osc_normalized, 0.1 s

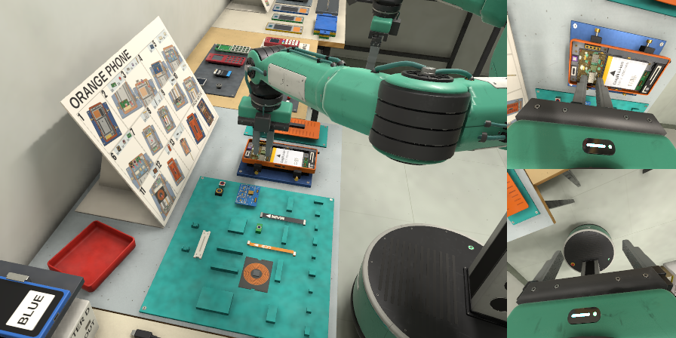R 439 -105 959, 0 0 -100, 0 -100 0, 110. L 623 279 856, 0 0 -100, -99 -16 0, 17. Base. Camera 423 982 1406, 23 -73 -64, -94 -34 6

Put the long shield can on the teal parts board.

[0.000, 0.000, 0.000, 0.000, 0.000, 0.000, -1.00, 0.000, -0.003, -0.038, 0.000, 0.000, 0.000, 0.70, 0.000, 0.000, 0.000]
